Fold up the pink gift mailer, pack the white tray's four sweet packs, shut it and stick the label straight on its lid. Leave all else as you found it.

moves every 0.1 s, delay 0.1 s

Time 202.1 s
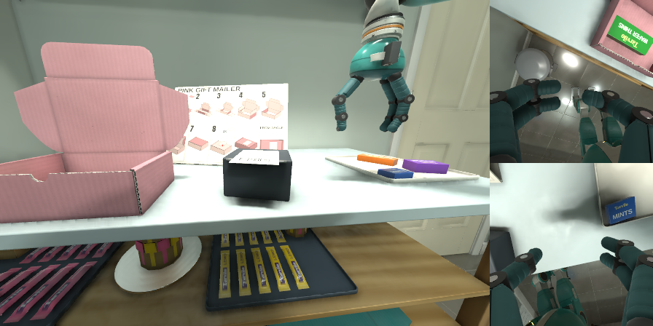C514 R567503341499600500600501496077t500452645i512546646m488546646e622455290 L396488276503598517588489546024t500521630i512480631m488480631e372437195 E472514

R552501513500483499500
R549500512501484499500e507509485
R531500508501490499500
hold
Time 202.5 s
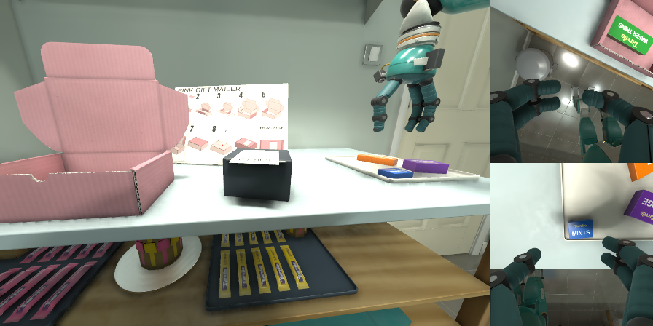C514 R589503347499600500598501519079t500452645i512547646m488547646e625459283 L396488276503598517588489546024t500521630i512480631m488480631e372437195 E472514

hold
R499500500
R500502500t500502500i500499500m500499500
R500514500t500505500i500496500m500496500
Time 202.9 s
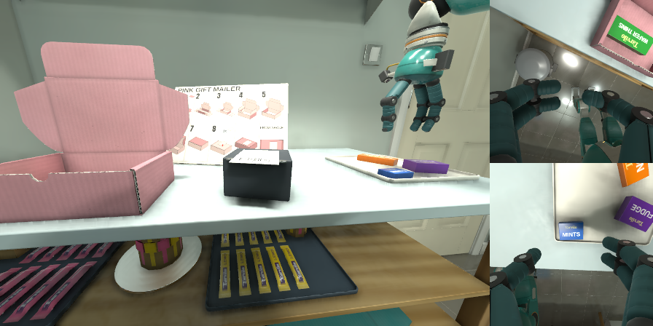C514 R589503347500600501598500520079t500452645i512547646m488547646e625459283 L395488276503598517588490546024t500521630i512480631m488480631e372437195 E472514

R499528500t500504500
R499534500t500505500i500496500m500496500
R499533501t500501500i500498500m500498500e501504499
R500530501
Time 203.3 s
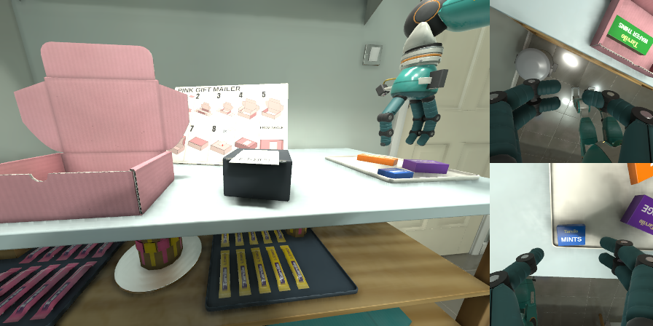C514 R589515347500600500598500520070t500457645i512543646m488543646e626459282 L396488276503598517588490546024t500521630i512480631m488480631e372437195 E472514

R500527500
R500525499
R500521500
R500513500
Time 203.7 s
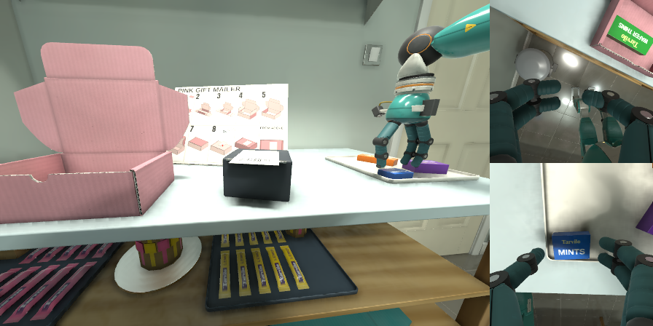C514 R589527347500600500598500520070t500456645i512543646m488543646e625459283 L396489276503598517588490546024t500521630i512480631m488480631e372437195 E472514

hold
hold
hold
Rt500505500i500496500m500496500
Rt500502500i500497500m500497500
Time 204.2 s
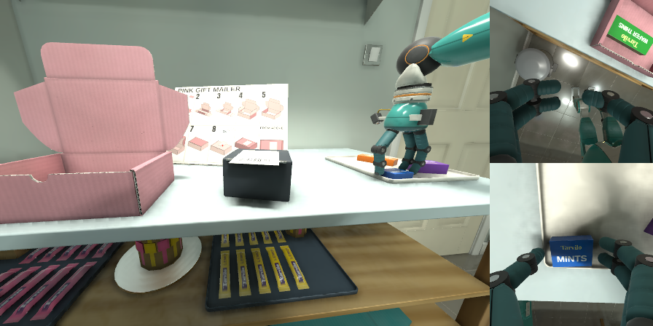C514 R589529347500600501598500520070t500456645i512543646m488543646e625459283 L396489276503598517588490546024t500521630i512480631m488480631e372437195 E472514

Rt500507500i500495500m500495500
Rt500502500i500497500m500497500
Rt500505500i500496500m500496500
Rt500502500
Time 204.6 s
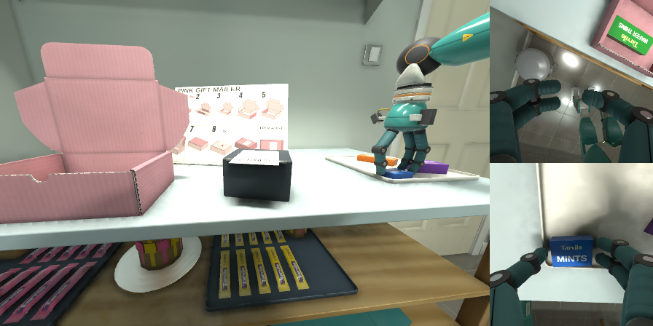C514 R589529347500600501598500520059t500462645i512538646m488538646e625459283 L396489276503598517588490546024t500521630i512480631m488480631e372437195 E472514

Rt500504500i500497500m500497500
Rt500509499i500493499m500493499
Rt500501500i500499500m500499500
Rt500507499i500494499m500494499
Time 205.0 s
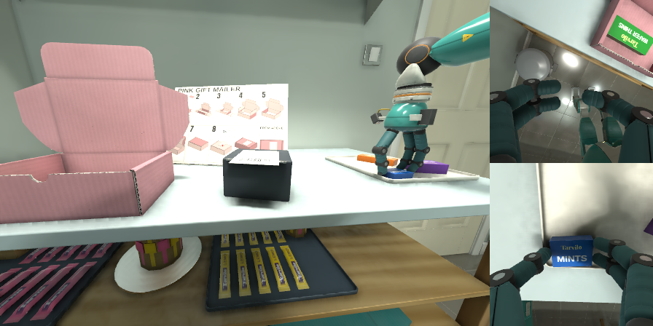C514 R589529347500600501598500520053t500465645i512535646m488535646e625459283 L396489276503598517588490546024t500521630i512480631m488480631e372437195 E472514

Rt500513498i500489499m500490499
Rt500517496i500486498m500487498
hold
Rt500518495i500485497m500486497
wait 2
R500481499e501505498
R500461497
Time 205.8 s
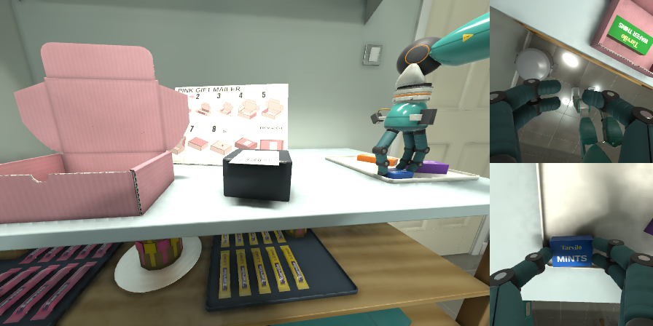C514 R589526347500600500598500520050t500467645i512534646m488533646e626460282 L396489276503598517588490546024t500521630i512480631m488480631e372437195 E472514

R500453496
R500454496
R495458496e499499503
R488463494499501500500e497495507
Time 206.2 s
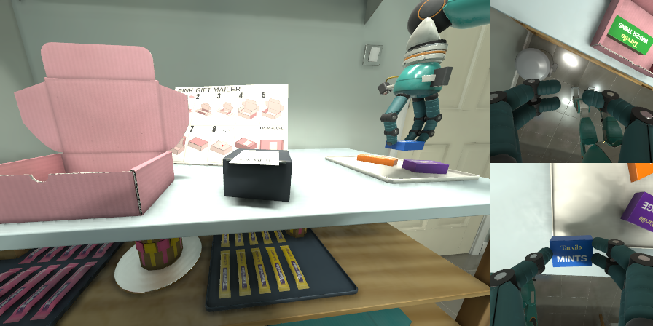C514 R589508345500600501598500520050t500467645i512534646m488533646e626459281 L396489276503598517588490546024t500521630i512480631m488480631e372437195 E472514

R478473492499507500500e495490510
R469483491499514500500e494489512
R459492489500518500500
R451498488500519500500
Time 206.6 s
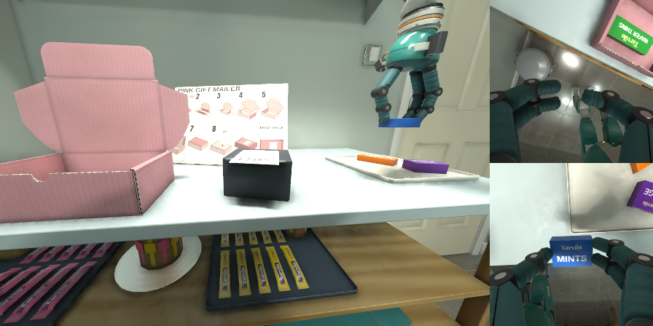C514 R578498342500600500600500506050t500467645i512534646m488533646e624456284 L396488276503599517588490546024t500521630i512480631m488480631e372437195 E472514

R447501487500519500500
R446502487500520500500
R446502486500520501500
R446502487500520501500
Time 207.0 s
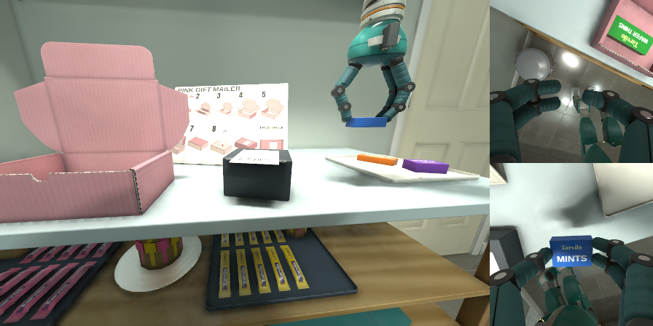C514 R555498336501600501598499478050t500467645i512534646m488533646e618451295 L396488276503598517588490546024t500521630i512480631m488480631e372437195 E472514

R446502487500520501500
R446501487500520501500
R447501486499520501500e463483531
R447502486500520501500e457481529
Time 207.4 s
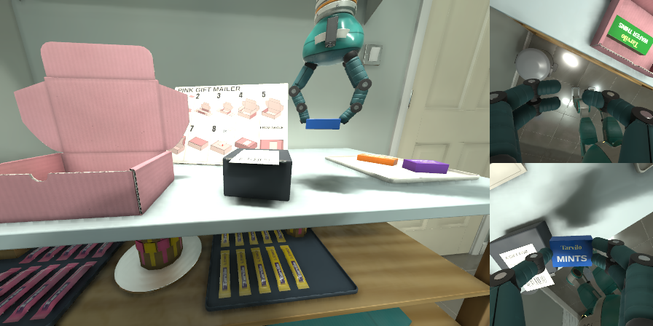C514 R529499330500600500585500448050t500467645i512534646m488533646e602443313 L396488276503598517588490546024t500521630i512480631m488480631e372437195 E472514

R446501487500520500500
R446502486500520500500
R446502487500520501500
R447502487500520501500e447486516
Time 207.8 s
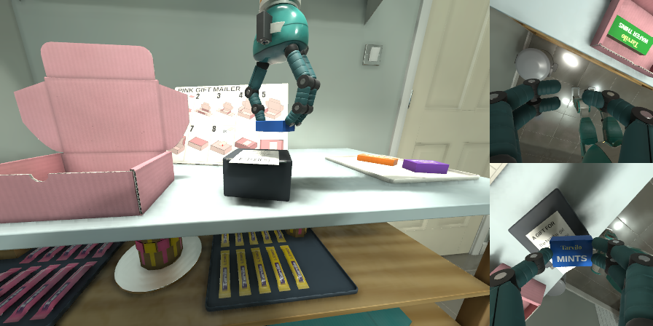C514 R506500324501600500566500425050t500467645i512534646m488533646e580436324 L396488276503599517588490546024t500521630i512480631m488480631e372437195 E472514

R446501487500520501500
R446501487500520501500
R446502486500520501500
R447502486500520501500e445492500
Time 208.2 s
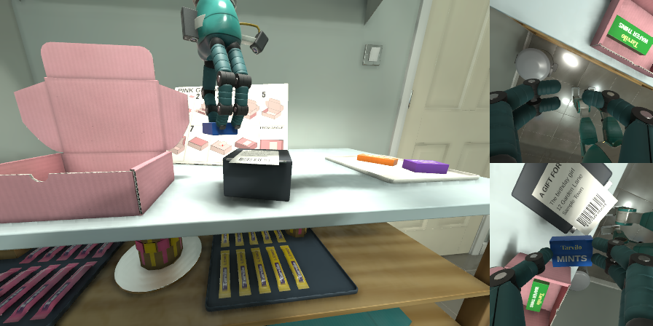C514 R483501319501600500541500409049t500467645i512534646m488533646e556432328 L396488276503599517588490546024t500521630i512480631m488480631e372437195 E472514

R448501487501519501500e446492495
R448502488501519500500e447496493
R454506494500516500500e454502493
R461510502500512501500
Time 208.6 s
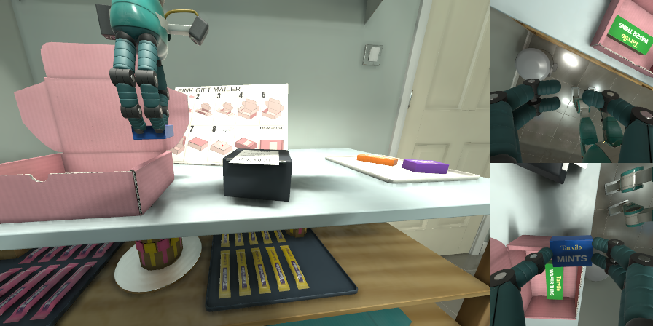C514 R461502314501600500516500401049t500467645i512534646m488533646e533430325 L396489276503598517588490546024t500521630i512480631m488480631e372437195 E472514

R470516512500507501500
R475520519
R481524521
R486526517
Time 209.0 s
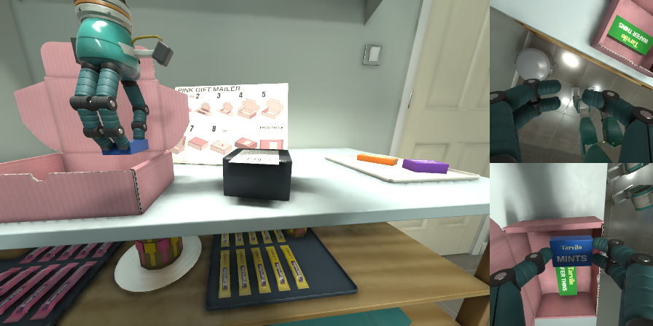C514 R450510321501600500509500400049t500467645i512534646m488533646e522437325 L396488276503598517588490546024t500521630i512480631m488480631e372437195 E472514

R493528510
R498529505
R500530502
R500528500
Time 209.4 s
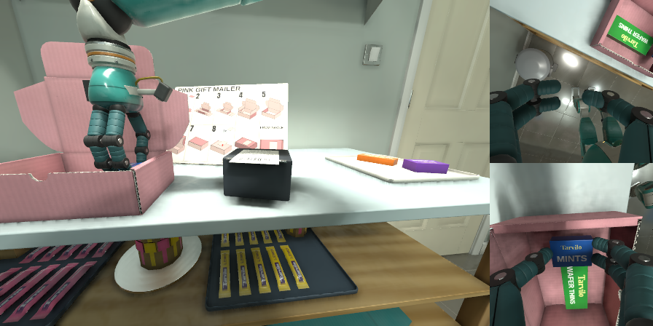C514 R448522324501600500510500400049t500467645i512534646m488533646e519444327 L396488276503598517588490546024t500521630i512480631m488480631e372437195 E472514

R500518500
hold
hold
hold
hold
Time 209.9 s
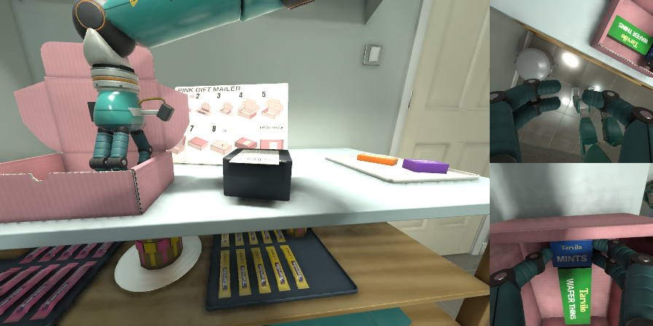C514 R448527324500600500510500400050t500467645i512534646m488533646e519446327 L395488276503598517588490546024t500521630i512480631m488480631e372437195 E472514

hold
R500502500
R500504500
R500505500
R500504500
R500504500
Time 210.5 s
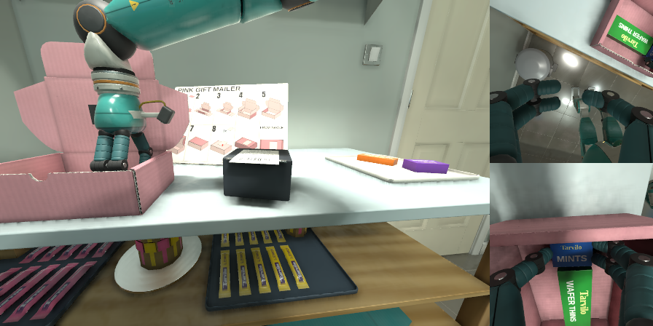C514 R448529324500600500510500400049t500467645i512534646m488533646e518447328 L395488276503598517588490546024t500521630i512480631m488480631e372437195 E472514

R500500500
hold
R500500500
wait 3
Rt500515497i500488498m500489499
Rt500506499i500495499m500496499
Rt500499500i500501500m500501500
Rt500498500i500502500m500502500
Rt500498500i500502500m500502500
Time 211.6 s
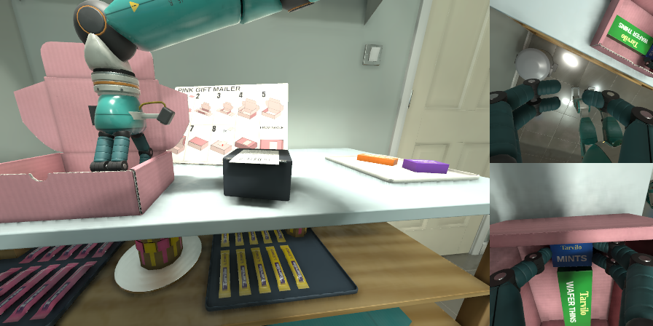C514 R448529324500600500510500400053t500465645i512535646m488535646e518447328 L396488276503598517588490546024t500521630i512480631m488480631e372437195 E472514

hold
Rt500497500i500503500m500503500
Rt500495500i500504500m500503500
Ri500503500
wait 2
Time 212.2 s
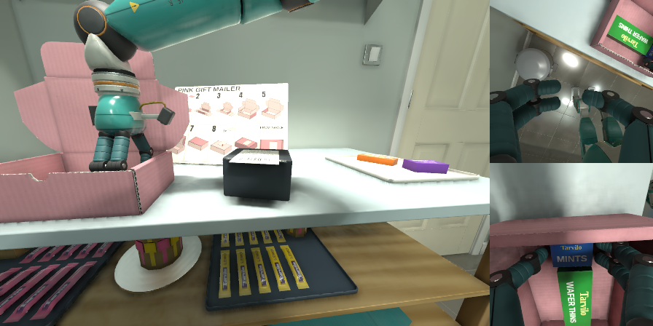C514 R448529324500600500510500400062t500460645i512539646m488538646e518447328 L396488276503598517588490546024t500521630i512480631m488480631e372437195 E472514

hold
R500484499
R501468498
R503460496
R506461493m500501500
